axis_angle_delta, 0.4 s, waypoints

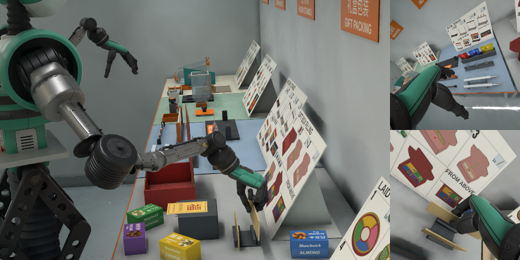R 504 -342 85, 0 0 -100, 91 -42 0, 0, tips 15 38 124, 24 52 126, 7 53 125, -10 41 59, -21 40 54. L 418 478 368, -1 -1 -100, -100 0 1, 96, tips 15 12 123, 21 -106 124, 4 -106 125, -13 -107 122, -28 -104 102. Base. Camera -198 -1546 697, 40 88 -26, 90 -43 -6

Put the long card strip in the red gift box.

right position: -6.9 2.3 8.0; rotation: 0.08 0.01 1.00 0.7; thumb: 0.1 0.6 -0.2; index: -0.1 -0.3 -0.1; middle: 0.0 -0.2 -0.1; ring: 0.0 0.0 0.1; little: 0.0 0.0 0.0
left position: 0.0 0.0 0.0
base: 0.0 0.0 0.0
